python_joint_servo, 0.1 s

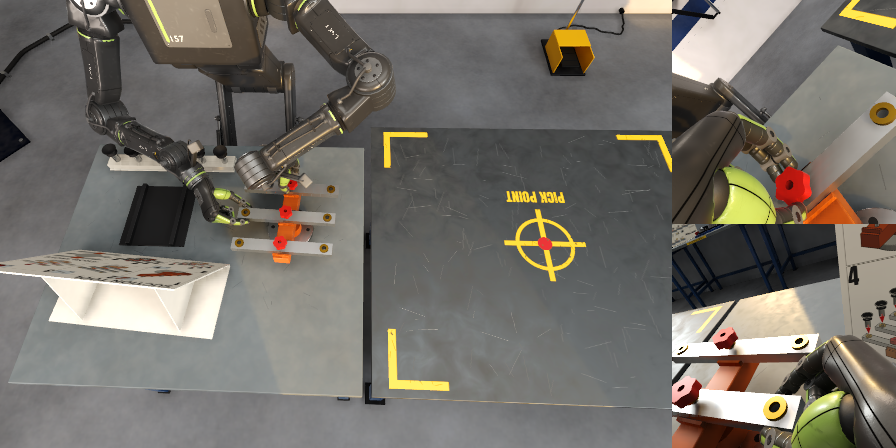R joints 22 19 -57 105 10 -38 91, 431 107 81, 2 84 -54, 100 -3 -1, 13, tips 16 26 124, 17 65 125, 6 45 63, -10 43 56, -22 42 51. L joints 85 41 -105 100 110 -98 -135, 349 216 108, 0 -1 -100, 97 -22 1, 24, tips 15 -27 124, 24 -68 126, 7 -65 125, -10 -41 57, -21 -40 52. Torso joints 414. Base. Camera 898 385 965, -45 -4 -89, -4 100 -3
right.servo_j([0.384, 0.336, -0.997, 1.825, 0.166, -0.659, 1.584])
right.gripper.move(0.013)
right.move_thumb(0.016, 0.026, 0.124)
right.move_index(0.017, 0.065, 0.125)
right.move_middle(0.006, 0.045, 0.063)
right.move_ring(-0.010, 0.043, 0.056)
right.move_little(-0.022, 0.042, 0.051)
left.servo_j([1.484, 0.717, -1.836, 1.746, 1.912, -1.706, -2.354])
left.gripper.move(0.024)
left.move_thumb(0.015, -0.027, 0.124)
left.move_index(0.024, -0.068, 0.126)
left.move_middle(0.007, -0.065, 0.125)
left.move_ring(-0.010, -0.041, 0.057)
left.move_little(-0.021, -0.040, 0.052)
torso.move(0.414)
base.move(0.000, 0.000, 0.000)

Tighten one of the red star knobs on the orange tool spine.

right.servo_j([0.385, 0.338, -0.997, 1.823, 0.169, -0.657, 1.583])
right.gripper.move(0.000)
right.move_thumb(0.020, 0.060, 0.109)
right.move_index(0.021, 0.032, 0.110)
right.move_middle(0.006, 0.045, 0.062)
right.move_ring(-0.011, 0.043, 0.055)
right.move_little(-0.021, 0.041, 0.052)
left.servo_j([1.519, 0.638, -1.894, 1.826, 1.759, -1.790, -2.615])
left.gripper.move(0.009)
left.move_thumb(0.017, -0.046, 0.118)
left.move_index(0.022, -0.056, 0.122)
left.move_middle(0.006, -0.056, 0.122)
left.move_ring(-0.010, -0.042, 0.056)
left.move_little(-0.021, -0.041, 0.051)
